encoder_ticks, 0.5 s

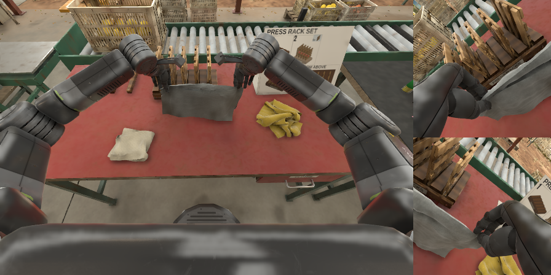R joints 66 29 -61 94 38 -85 55, 570 -124 987, 0 0 -100, 100 -3 0, 0, tips 14 49 120, 24 55 125, 3 58 125, -13 51 122, -28 54 109. L joints 68 36 -65 95 45 -78 51, 569 158 983, -1 0 -100, -100 4 1, 0, tips 16 -37 126, 22 -52 126, 5 -52 127, -13 -48 122, -28 -49 109. Torso joints 338. Base. Head 0 57. Camera 69 0 1415, 53 0 -85, 0 -100 0
2798,2383,1353,3121,2481,1076,2670,0,14,49,120,24,55,125,3,58,125,-13,51,122,-28,54,109,2825,2462,1307,3132,2555,1156,2628,0,16,-37,126,22,-52,126,5,-52,127,-13,-48,122,-28,-49,109,338,0,0,2048,2049,2701

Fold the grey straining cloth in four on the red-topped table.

2829,2364,1363,3071,2495,1075,2642,0,21,79,101,19,35,115,5,44,119,-13,52,122,-28,54,109,2868,2439,1302,3083,2575,1152,2602,0,22,-86,96,18,-25,111,5,-36,117,-13,-47,121,-28,-49,109,337,0,0,2048,2050,2700
